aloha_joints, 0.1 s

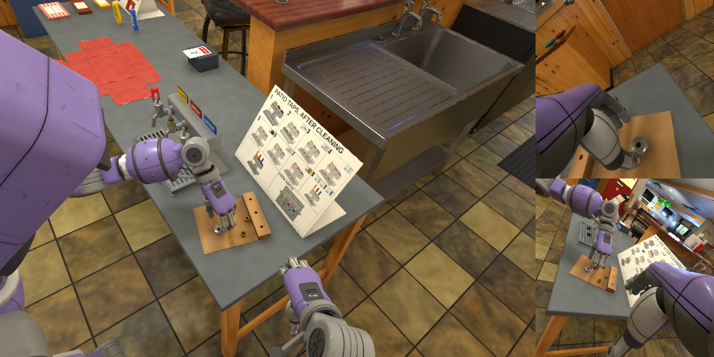R joints 65 57 -20 113 92 -75 -23, 478 -198 229, 8 16 -98, 48 86 18, 96, tips 15 -12 123, 21 106 124, 4 106 125, -12 107 122. L joints 67 34 -35 88 77 -82 -52, 518 131 62, 0 0 -100, -15 99 0, 47, tips 15 -16 125, 23 -79 126, 6 -77 125, -10 -40 66. Torso joints 413. Base. Camera 245 -324 857, 47 48 -75, 79 -61 10
[1.171, 0.591, -0.612, 1.538, 1.346, -1.425, -0.899, 0.49, 0.015, -0.016, 0.125, 0.023, -0.079, 0.126, 0.006, -0.077, 0.125, -0.010, -0.040, 0.066, 1.131, 0.997, -0.348, 1.975, 1.604, -1.317, -0.401, 1.00, 0.015, -0.012, 0.123, 0.021, 0.106, 0.124, 0.004, 0.106, 0.125, -0.012, 0.107, 0.122, 0.413, 0.000, 0.000, 0.000]

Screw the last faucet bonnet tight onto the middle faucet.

[1.145, 0.574, -0.624, 1.486, 1.337, -1.392, -0.968, 0.50, 0.015, -0.016, 0.125, 0.023, -0.079, 0.126, 0.006, -0.078, 0.125, -0.010, -0.040, 0.066, 1.131, 0.997, -0.348, 1.975, 1.604, -1.317, -0.401, 1.00, 0.015, -0.012, 0.123, 0.021, 0.106, 0.124, 0.004, 0.106, 0.125, -0.012, 0.107, 0.122, 0.413, 0.000, 0.000, 0.000]
